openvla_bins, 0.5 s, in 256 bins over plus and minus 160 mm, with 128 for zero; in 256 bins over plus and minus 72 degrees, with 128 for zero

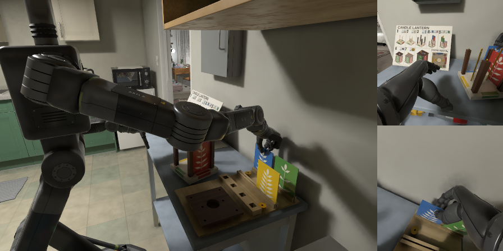R 312 99 864, 5 83 55, 93 -24 28, 6, tips 15 35 124, 24 56 126, 6 57 125, -10 40 66, -21 39 60. L -163 72 1055, 66 75 -2, -63 53 -57, 96, tips 15 12 123, 21 -106 124, 4 -106 125, -13 -107 122, -28 -104 102. Base. Camera 540, -2 -94 -35

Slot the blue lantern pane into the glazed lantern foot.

128 128 128 128 128 128 0 129 135 126 127 123 127 128 124 127 128 128 128 128 128 127 128 128 128 128 128 128 255 128 128 128 128 128 128 128 128 128 128 128 128 128 128 128 128 128 128
